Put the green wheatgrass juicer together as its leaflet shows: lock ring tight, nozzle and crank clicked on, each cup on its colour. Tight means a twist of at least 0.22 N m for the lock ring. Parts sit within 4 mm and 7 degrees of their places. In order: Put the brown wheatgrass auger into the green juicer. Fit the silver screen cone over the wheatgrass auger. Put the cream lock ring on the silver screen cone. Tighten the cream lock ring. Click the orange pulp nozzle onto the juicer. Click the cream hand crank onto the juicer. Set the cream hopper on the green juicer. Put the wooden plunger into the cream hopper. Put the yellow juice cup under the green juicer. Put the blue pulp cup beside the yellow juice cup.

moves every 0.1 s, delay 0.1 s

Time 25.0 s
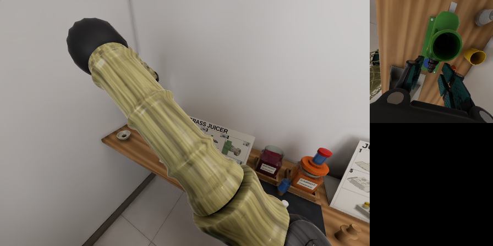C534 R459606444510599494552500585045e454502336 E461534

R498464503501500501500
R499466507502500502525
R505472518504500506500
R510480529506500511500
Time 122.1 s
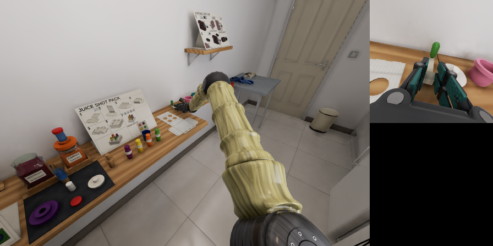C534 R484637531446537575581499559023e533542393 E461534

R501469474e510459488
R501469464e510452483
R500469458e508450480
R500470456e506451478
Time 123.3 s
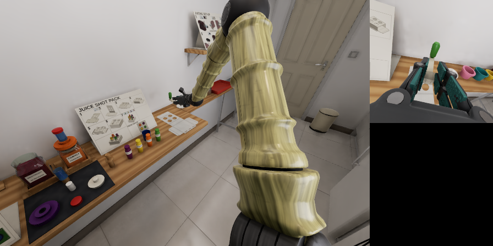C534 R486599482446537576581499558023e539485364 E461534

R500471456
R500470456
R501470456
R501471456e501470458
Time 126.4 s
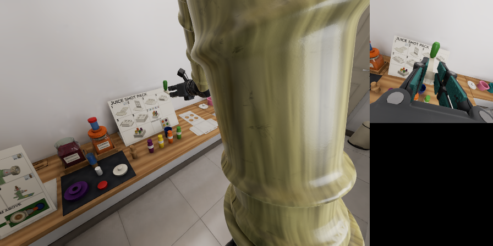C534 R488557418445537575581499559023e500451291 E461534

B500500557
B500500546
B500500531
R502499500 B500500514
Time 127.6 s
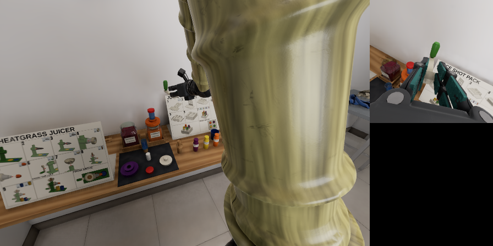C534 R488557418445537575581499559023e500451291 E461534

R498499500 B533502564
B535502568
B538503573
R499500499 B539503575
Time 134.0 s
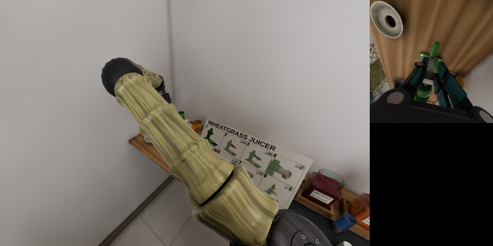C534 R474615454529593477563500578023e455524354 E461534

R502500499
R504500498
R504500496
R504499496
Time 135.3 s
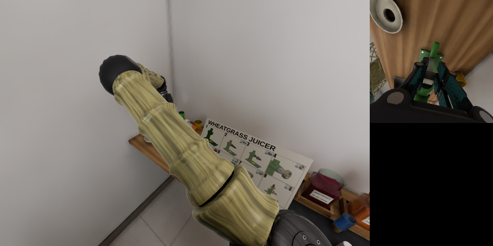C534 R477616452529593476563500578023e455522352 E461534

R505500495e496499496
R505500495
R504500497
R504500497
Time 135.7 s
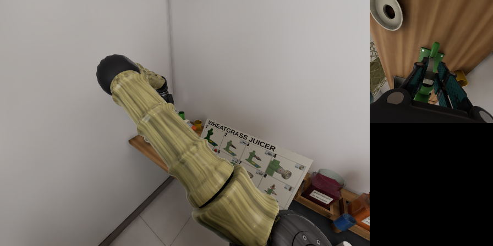C534 R479616451529593477563500578023e454522351 E461534

R504500497
hold
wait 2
R503501498
R502501499
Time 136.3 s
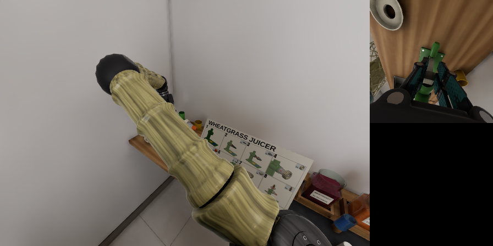C534 R479616450529593477563500578023e454521351 E461534

R500500500
R500500501
R500500501
hold
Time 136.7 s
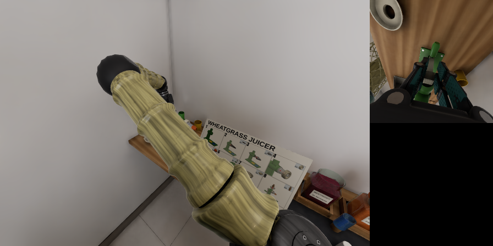C534 R479616451529593476563500578023e454522351 E461534

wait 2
R500501500501500500517
hold
R500501500
hold
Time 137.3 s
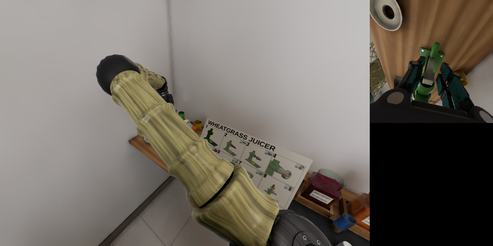C534 R479616451529593477563500577041e454522351 E461534

hold
hold
R498494501
R496488503
R492480504
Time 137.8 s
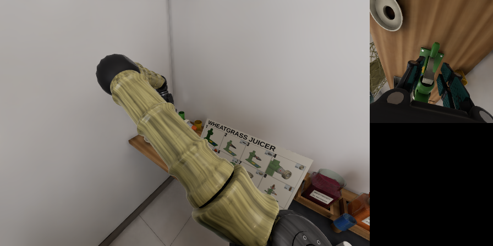C534 R478614451529593477563500578041e454521351 E461534

R488476503500498501500
R481484497501494504500
R476498489503491507540
R472509482504489508540
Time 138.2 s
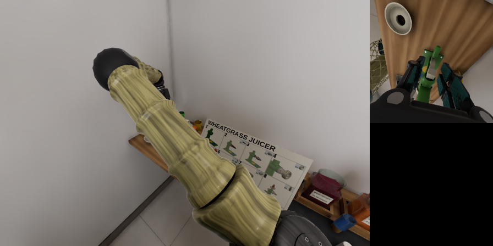C534 R471607451526594480558501581041e454518349 E461534

R470514478504487509540
R469517476504486510540e496478476
R469518476505486510530e504473480
R469517476505486511500e512470486
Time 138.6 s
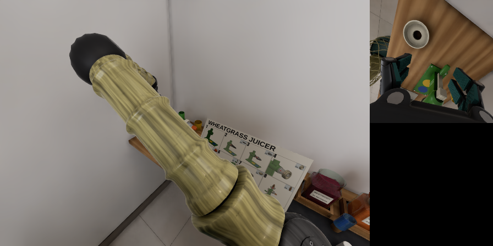C534 R458614442516598491540502591105e451509339 E461534

R469517477504486511500e516471491
R473518479504487509500e512480494
R478521483503490507500
R486522490502494505500
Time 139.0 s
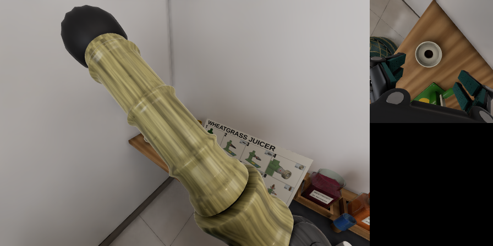C534 R445622432503600499521500598112e455499334 E461534

R494521497
R499514499
hold
R501500499
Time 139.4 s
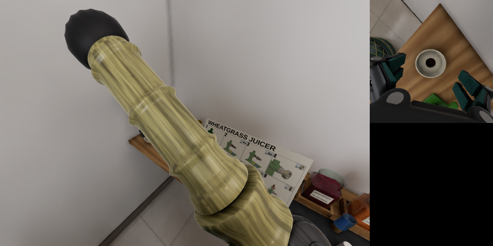C534 R443630431500600501517499598112e456500335 E461534

hold
hold
hold
hold
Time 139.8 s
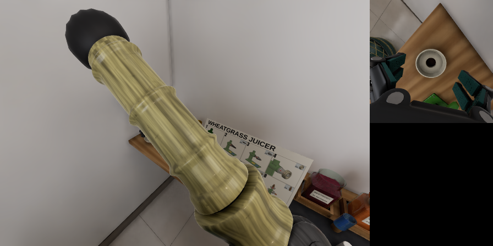C534 R443630431500600501517499598112e456500335 E461534

R500502500
R500506500
R500512500
R500517500
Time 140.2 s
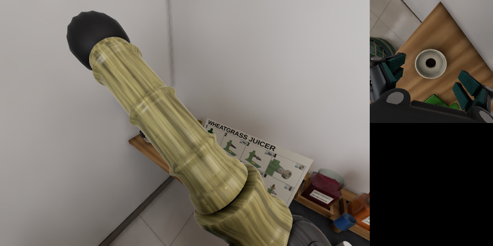C534 R443632431500600501517499598112e456501336 E461534

R500519499
R500519499
R500516500
R499511500
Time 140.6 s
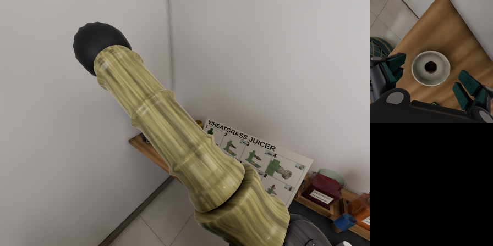C534 R443641431500600500517500598112e455506340 E461534

R499505499
R500501499
hold
R500500500500500500460
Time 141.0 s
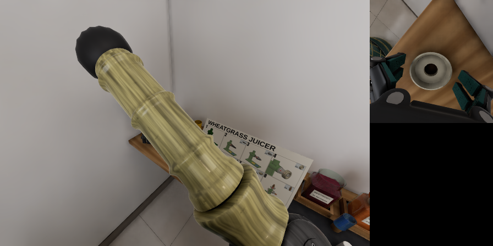C534 R443642431500600501517499598112e454506340 E461534

R500500500500500500460
R500500500500500500460
R500499499500500500460
R500500499500500500490
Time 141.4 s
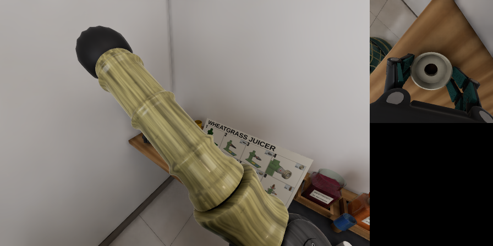C534 R443642431500600501517499598085e455506340 E461534

R500500500500500500490
R500500500500500500490
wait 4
R500496500
R500490500
R501480500500499500500
R503471500500498500500
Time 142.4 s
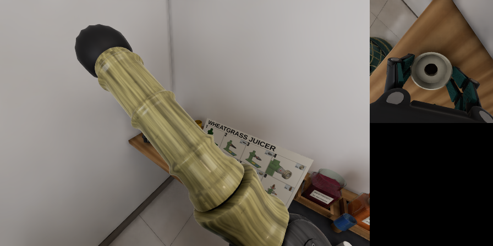C534 R443641431500600501517500598084e455505339 E461534

R509464500500495500500
R515460501500491500500
R521456503500487500500
R525454504499485500500
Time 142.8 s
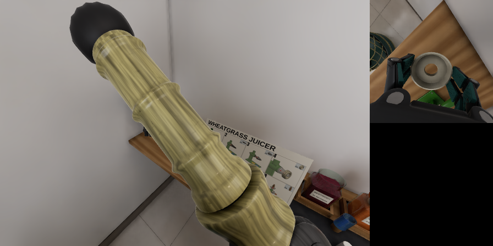C534 R447626431499600501509499600084e460496335 E461534

R526453503499485500500
R527454503500485499500
R528455504500485499500
R528459504499485500500
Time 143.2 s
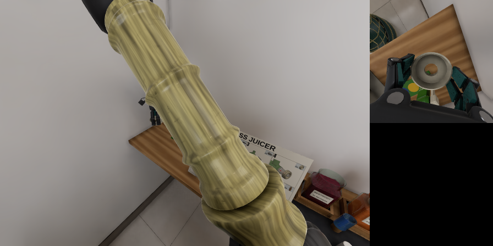C534 R458605433499600501486499599084e472482332 E461534

R532465504499485500500
R537472505500485500500
R541479505500484500500
R544485506500485499500
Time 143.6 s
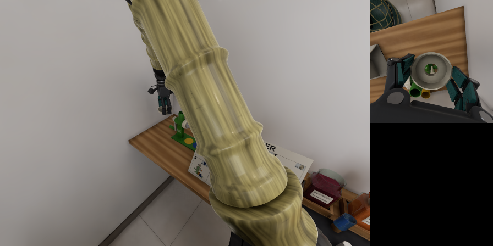C534 R473590434499600501463499593084e487472331 E461534

R545492507500486499500
R542499506500488499500
R526506503500492500500
R509510500
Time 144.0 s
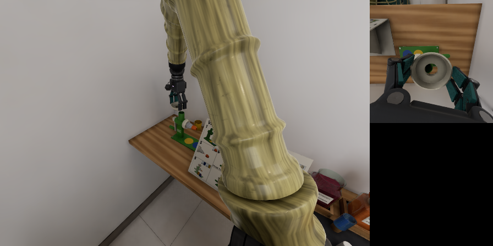C534 R493586437499600501444499583084e503467334 E461534

R500507500
R498502499
R500500499
hold
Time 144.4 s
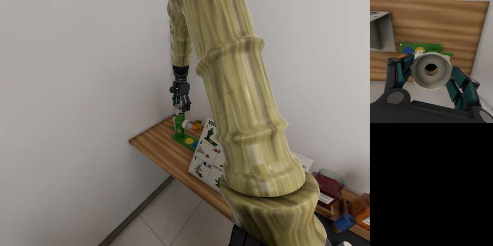C534 R495589437499600500441499581084e505467335 E461534

hold
hold
hold
hold
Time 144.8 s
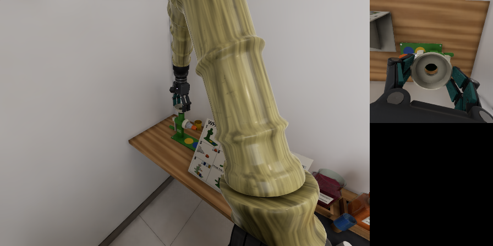C534 R495589437499600500442499581084e505468335 E461534

R499501499
R499503499
R499505499
R499506499
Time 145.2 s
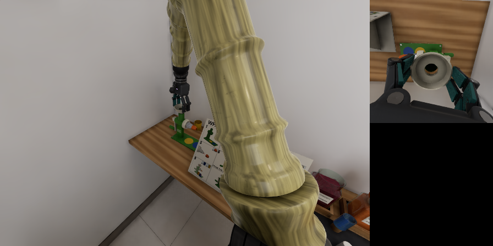C534 R495590437499600500442499581084e504468336 E461534

R499507499
R500507500
R499506500
R499506499
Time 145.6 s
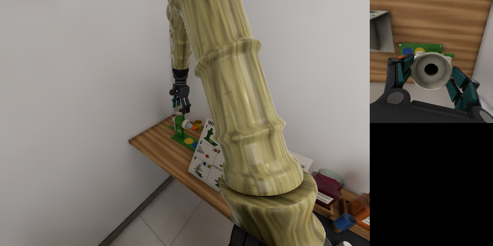C534 R495593437499600500442499581084e504469337 E461534

R499504499
R499502500
hold
hold
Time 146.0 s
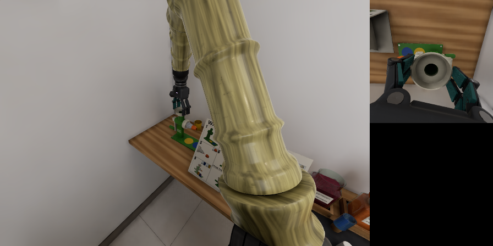C534 R495595437499600500442499581084e504469338 E461534

R499500500500500500519
hold
hold
hold
